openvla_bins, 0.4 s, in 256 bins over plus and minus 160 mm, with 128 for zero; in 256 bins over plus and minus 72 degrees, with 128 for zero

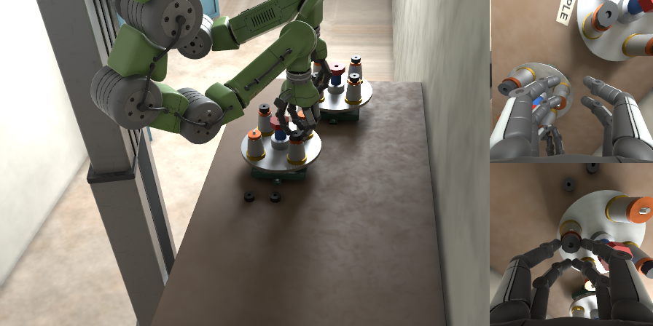R 141 -85 1386, 8 78 63, -77 -35 53, 28, tips 18 -22 147, 18 22 146, -18 8 147, -18 -6 147. L 176 -209 1486, 8 77 63, 99 -16 6, 33, tips 18 24 147, 18 -25 147, -18 -24 147, -18 24 146. Base. Camera 960, -8 -78 -63

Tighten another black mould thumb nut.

132 131 124 131 163 156 12 128 151 116 128 97 109 128 100 105 128 156 105 128 128 128 128 128 128 67 128 128 128 128 128 128 128 128 128 128 128 128 128 128 128
